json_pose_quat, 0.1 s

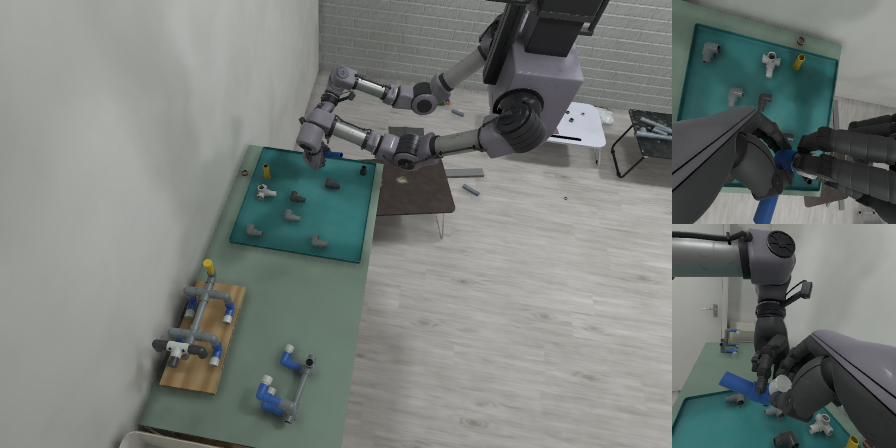R 594 3 278, -19 60 -78, 60 70 39, 18, tips 15 29 124, 22 63 125, 5 63 125, -12 43 55, -28 40 51. L 586 29 249, -47 -71 -52, -53 -24 81, 24, tips 11 -31 122, 22 -68 126, 5 -72 127, -12 -43 56, -28 -40 51. Base. Camera 393 1157 1428, 7 -57 -82, -99 -16 3
{"right": {"position": [0.594, 0.003, 0.278], "rotation": [0.187, -0.275, -0.903, -0.273], "gripper": 0.018, "thumb": [0.015, 0.029, 0.124], "index": [0.022, 0.063, 0.125], "middle": [0.005, 0.063, 0.125], "ring": [-0.012, 0.043, 0.055], "little": [-0.028, 0.040, 0.051]}, "left": {"position": [0.586, 0.029, 0.249], "rotation": [0.486, 0.785, -0.378, -0.066], "gripper": 0.024, "thumb": [0.011, -0.031, 0.122], "index": [0.022, -0.068, 0.126], "middle": [0.005, -0.072, 0.127], "ring": [-0.012, -0.043, 0.056], "little": [-0.028, -0.040, 0.051]}, "base": [0.000, 0.000, 0.000]}

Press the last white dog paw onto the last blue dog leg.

{"right": {"position": [0.590, 0.007, 0.270], "rotation": [0.193, -0.273, -0.902, -0.274], "gripper": 0.003, "thumb": [0.022, 0.078, 0.095], "index": [0.020, 0.034, 0.112], "middle": [0.005, 0.036, 0.110], "little": [-0.027, 0.039, 0.051]}, "left": {"position": [0.588, 0.023, 0.256], "rotation": [0.491, 0.780, -0.383, -0.059], "gripper": 0.009, "thumb": [0.022, -0.073, 0.098], "index": [0.020, -0.038, 0.114], "middle": [0.005, -0.038, 0.111]}}
